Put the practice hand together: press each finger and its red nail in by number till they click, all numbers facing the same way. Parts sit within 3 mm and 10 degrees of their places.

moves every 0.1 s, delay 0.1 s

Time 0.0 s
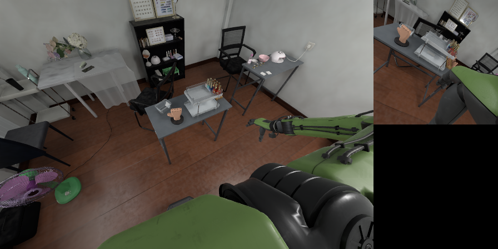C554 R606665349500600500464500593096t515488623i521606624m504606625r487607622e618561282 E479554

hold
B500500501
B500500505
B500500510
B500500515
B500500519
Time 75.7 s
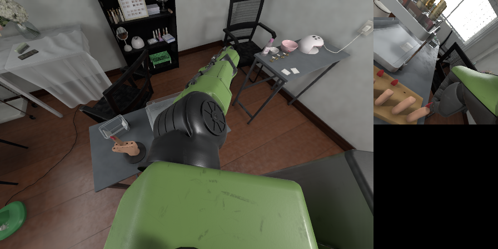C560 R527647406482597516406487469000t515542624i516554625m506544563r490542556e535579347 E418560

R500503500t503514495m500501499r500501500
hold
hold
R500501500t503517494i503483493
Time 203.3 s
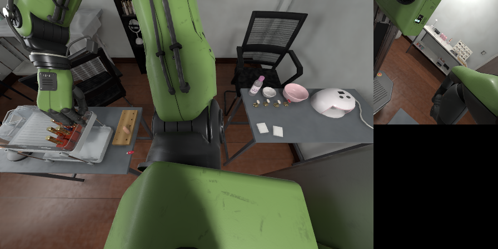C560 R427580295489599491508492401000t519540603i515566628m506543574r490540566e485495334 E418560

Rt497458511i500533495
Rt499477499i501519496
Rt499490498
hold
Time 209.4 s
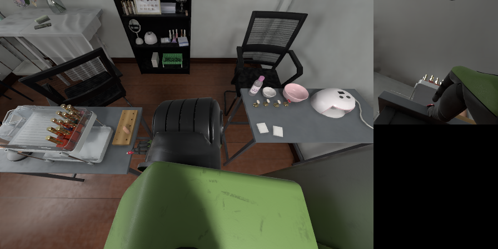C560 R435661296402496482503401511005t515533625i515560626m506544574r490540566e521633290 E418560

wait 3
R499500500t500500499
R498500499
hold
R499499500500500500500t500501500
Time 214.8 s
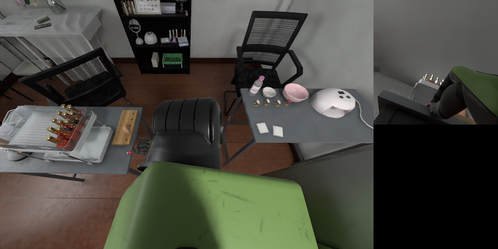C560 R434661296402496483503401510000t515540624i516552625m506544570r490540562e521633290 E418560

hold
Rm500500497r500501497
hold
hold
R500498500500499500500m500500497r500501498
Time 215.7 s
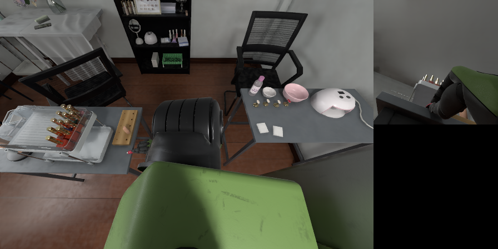C560 R435660297402496482502401510000t515540624i517552625m506544563r490542556e522633290 E418560

R498489499501499500500
R495489499
R493489499
R495493499500500501500e501499501
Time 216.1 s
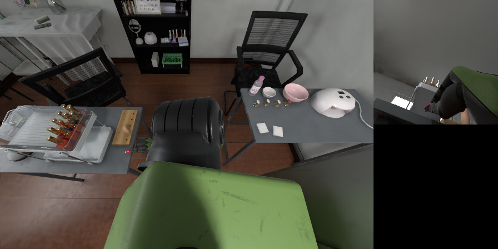C560 R433655296402496480502400508000t515540624i517552625m506545563r489543555e526631291 E418560

hold
hold
R500499500500500500500
hold
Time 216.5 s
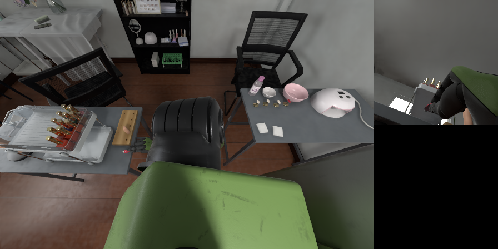C561 R432654296402496480503400508000t515540624i517552625m506545563r489543555e526631291 E418560

hold
R500497500
R500491500e500492500
R500485500e499484500
R500480500e500479500
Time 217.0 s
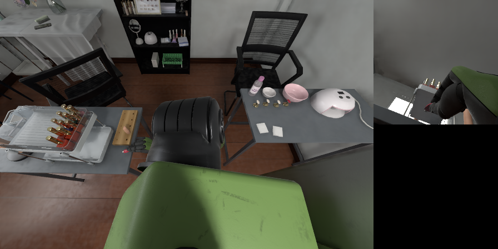C561 R432653296402496479503400508000t515540624i517552625m506545563r489543555e526631292 E418561

R500475500e502478502
R500472501e504476503
R500474501e503477502
R501477500e501478500
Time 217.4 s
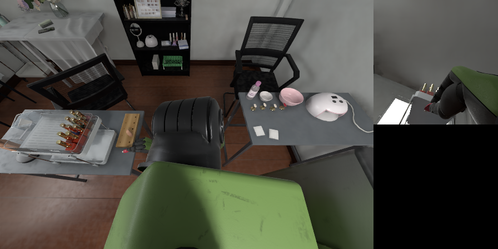C560 R432652296402496479503400508000t515540624i517552625m506545563r489543555e527631292 E418560

R501477500e501478500
R500477500e500478500
R500476501t503513496e501478501
R500477501e500478500
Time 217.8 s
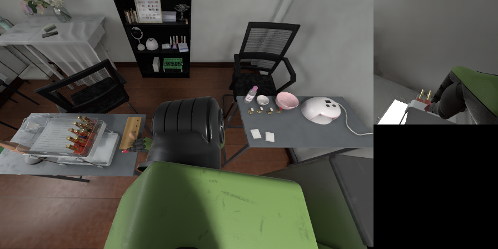C560 R432652296402496479503400508000t515540624i517552625m506545563r489543555e527631292 E418560

R500478501e500478500
R500477500e501478500
R500476500e501478500
R501477500e501478500
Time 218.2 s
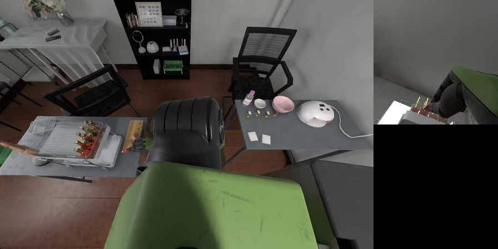C560 R432652296402496479503400508000t515540624i517552625m506545563r489543555e527631292 E418560

R501479501e499478500
R500483501e497479499
R500489500e497486499
R500495500e499494499
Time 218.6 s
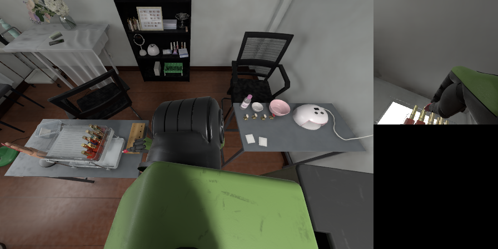C560 R432653296402496479503400508000t515540624i517552625m506545563r489543555e526631292 E418560

hold
R499499500
hold
hold
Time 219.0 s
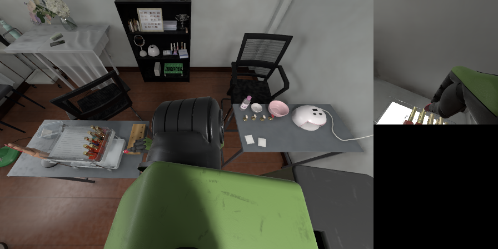C560 R432654296402496480503400508000t515540624i517552625m506545563r489543555e526631292 E418560

hold
B500500509
B500500524
B500500542
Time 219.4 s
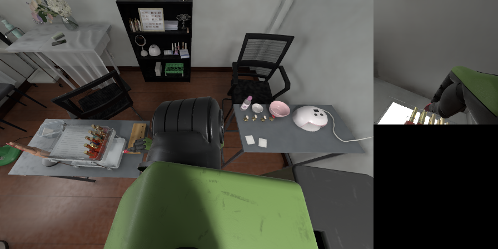C560 R432654296402496480503400508000t515540624i517552625m506545563r489543555e526631291 E418560

B500500555
R499499499 B500500563
B500500563
B500500556
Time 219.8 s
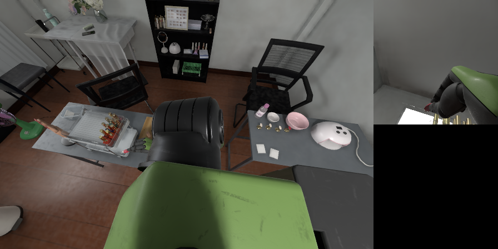C560 R432654296402496480503400508000t515540624i517552625m506545563r489543555e527631291 E418560

B500500544
B500500527
B500500510
R501501500
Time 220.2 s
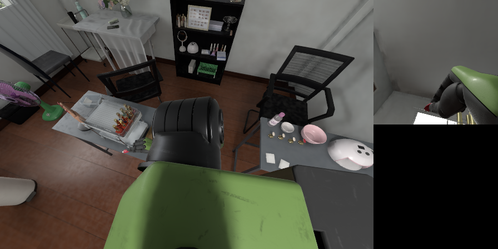C560 R432654296402496480503400508000t515540624i517552625m506545563r489543555e526631292 E418560

hold
R500500500
hold
hold
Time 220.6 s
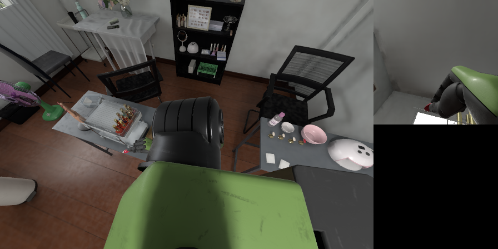C560 R432654296402496480503400508000t515540624i517552625m506545563r489543555e526631291 E418560

R501501503500498496500
R502502508500496491500
R503503512500495487500
R503504513500494484500
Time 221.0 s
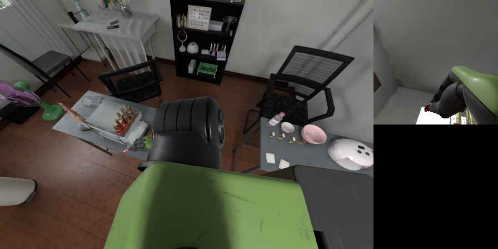C560 R433655298403504476494401508000t515540624i517552625m506545563r489543555e528630294 E418560

R503504513500495482500
R502504513501495482500
R502504513501496482500
R502504512501496482500
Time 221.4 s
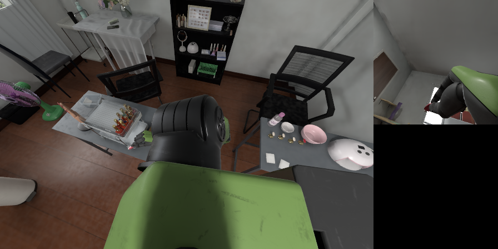C560 R434657304410529469467406506000t515540624i517552625m506545563r489543555e537623304 E418560

R501505512502497482500
R501505511502498482500
R501505511503499481500
R502505511504499481500
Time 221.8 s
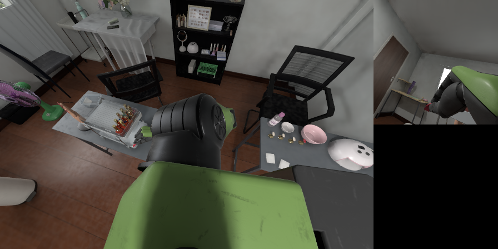C560 R435660309423554466442418502000t515540624i517552625m506545563r489543555e542614315 E418560

R502505511504500482500
R502505511504501482500
R502505512505502482500
R503506513505503482500
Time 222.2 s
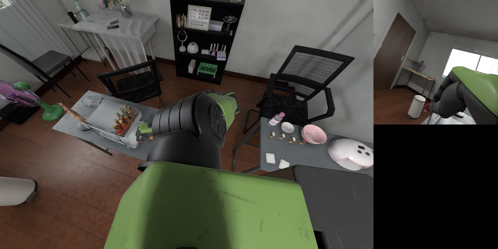C560 R437663314441575470422437498000t515540624i517552625m506545563r489543555e543604326 E418560

R504506513505505482500
R505506514506506483500
R505505516506507484500
R506505518506509484500
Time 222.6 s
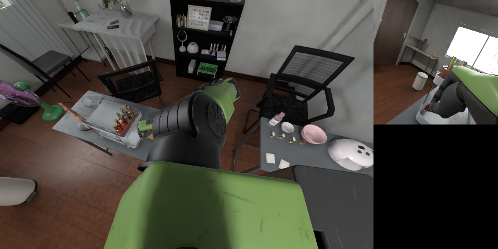C560 R440667321461590480408460500000t515540624i517552625m506545563r489543555e541594336 E418560

R507506520506510485500
R509506522506512487500
R509505524505513488500
R509504526505514489500
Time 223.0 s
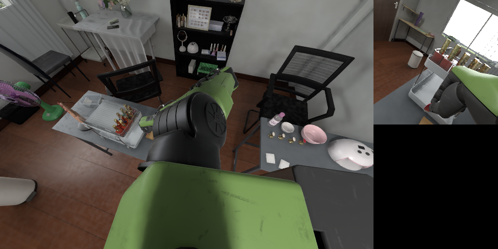C560 R444669330479597493403480514000t515540624i517552625m506545563r489543555e538587342 E418560

R510505527505516490500
R512506526505516492500
R512506522504514494500
R510506516502510496500
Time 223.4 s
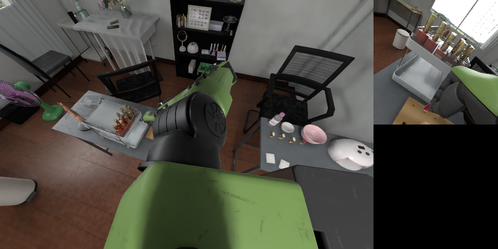C560 R449672342492600503407491535000t515540624i517552625m506545563r489543555e536584344 E418560

R506504508501506498500
hold
hold
R500499500
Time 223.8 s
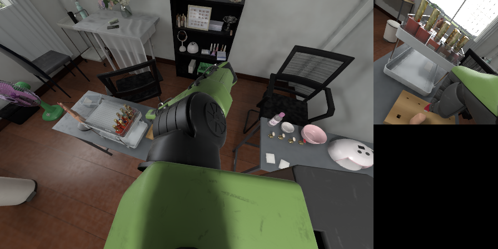C560 R451673345495600504409493542000t515540624i517552625m506545563r489543555e536584344 E418560

hold
hold
R501503500501501500500
R501505500501502500500
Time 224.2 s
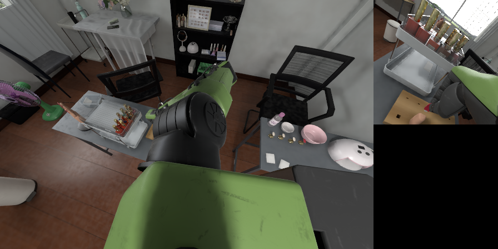C561 R451673345495600505409493542000t515540624i517552625m506545563r489543555e536584344 E418560

R501506500500502501500
R500507500
R500507499
R501507499
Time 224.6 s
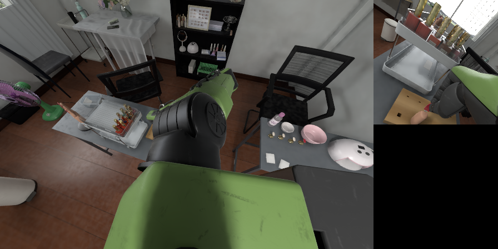C560 R452676345494600505410492544000t515540624i517552625m506545563r489543555e538588341 E418560

R501506500
R500505500500500500500
R500504500
R500504499500500500500
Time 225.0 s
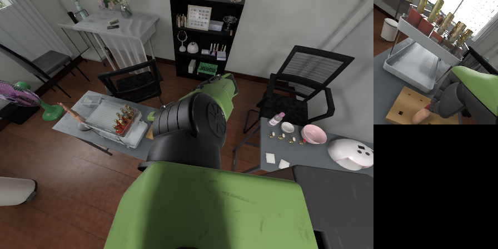C560 R452678345493600505410492544000t515540624i517552625m506545563r489543555e539592338 E418560

R500504499
R500504500
R500502500500500500500
hold
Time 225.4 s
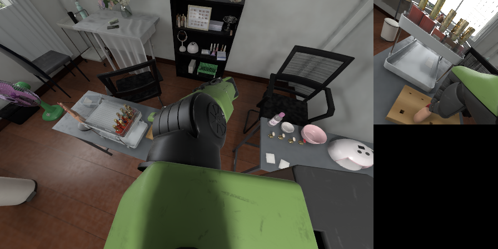C560 R452680345493600506410491544000t515540624i517552625m506545563r489543555e540594337 E418560

hold
R500501500t502516493i503485493
Rt503521491i504481491
R500501500t503521490i503480490
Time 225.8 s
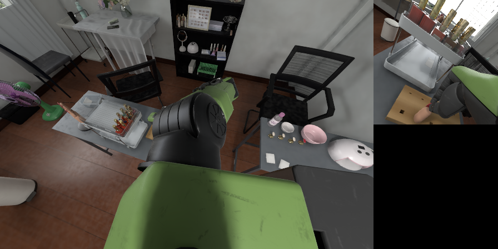C560 R452680345493600506410491544000t516541624i518552625m506545563r489543555e540595336 E418560

R500502500500500500500t503521491i503478490
R500502500i504479490
R501503500
R502506499
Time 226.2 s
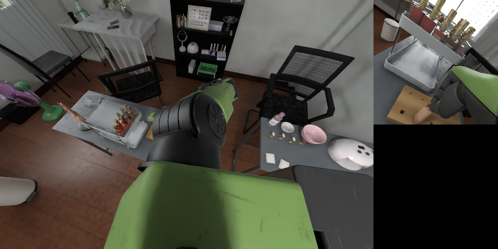C560 R452680345493600506410491543000t515541624i517552625m506545563r489543555e540595336 E418560

R503509499
hold
hold
R502503502t503520491i504477489
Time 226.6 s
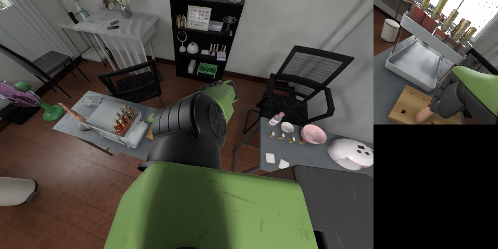C560 R452681345492600506410491543000t515542623i517553625m506545563r489543555e540596336 E418560

R501500502
hold
R501501501
hold
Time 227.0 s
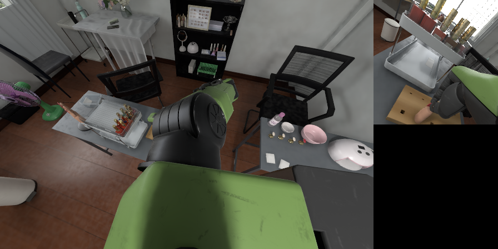C560 R452681345493600506410491543000t515541623i517552625m506545563r489543555e540595336 E418560

R501501500
Rt503519492i504479490
R500499500t503518493i504480491
R500497501t503517493i504481492
R500496501i503482492
